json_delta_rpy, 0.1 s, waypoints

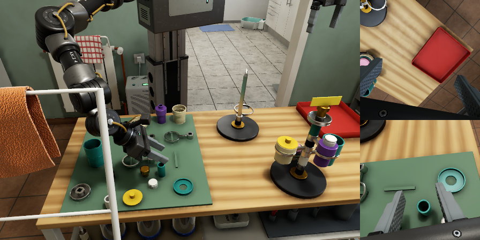R 582 -368 106, 18 70 -69, 97 -25 0, 47. L 562 264 393, 0 0 -100, 0 100 0, 110. Base. Camera 1121 -602 647, -71 39 -58, 48 87 0

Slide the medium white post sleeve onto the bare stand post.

{"right": {"position": {"x": 13.5, "y": -87.8, "z": -8.8}, "rotation": {"roll": -0.7, "pitch": 0.3, "yaw": -11.7}}, "left": {"position": {"x": 0.9, "y": 0.9, "z": -0.4}}, "base": {"forward": 0.0, "left": 0.0, "turn_left": 0.1}}
